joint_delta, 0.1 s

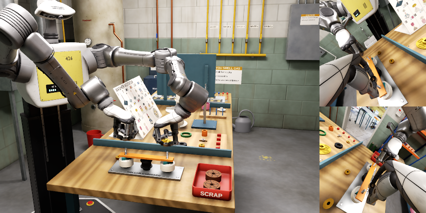R joints 110 34 -125 126 27 -44 119, 527 52 911, 0 0 -100, 84 54 0, 6, tips 17 35 122, 18 67 123, 7 48 68, -11 46 61. L joints 83 38 -82 64 130 -92 -108, 659 148 898, 0 -1 -100, 84 54 -1, 6, tips 17 -35 122, 18 -67 123, 7 -48 68, -11 -47 60. Torso joints 692. Base. Camera 1366 -557 1324, -70 67 -26, 69 72 -1

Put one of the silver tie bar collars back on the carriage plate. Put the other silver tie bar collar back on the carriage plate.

R490495501495494495501494t500506498i501493498m500500500r500500500 L506485506474496488497494t500493498i501508497m500500500r500500500 B500500500
